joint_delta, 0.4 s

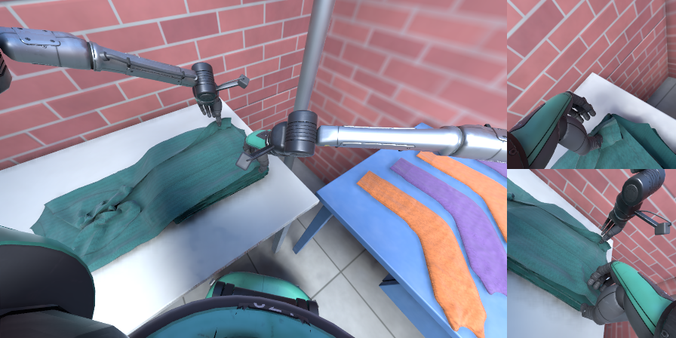R joints 94 31 -98 116 -131 55 -123, 446 70 892, 5 6 -100, 74 67 8, 36, tips 15 21 124, 21 72 125, 4 72 125, -13 73 121, -27 75 110. L joints -58 143 45 91 63 -54 95, 635 244 891, 6 3 -100, -89 -45 -7, 37, tips 15 -21 125, 21 -73 125, 4 -72 125, -13 -73 122, -28 -75 109. Torso joints 230. Base. Head 10 45. Camera 140 14 1273, 59 12 -80, 17 -98 -2

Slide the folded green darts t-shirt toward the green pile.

R536450539525524609589501t500500500i500501500m500501500r500500500l500500500 L580423489579521497423499t500500500i500500500m500500500r500500500l500500500 B500500500
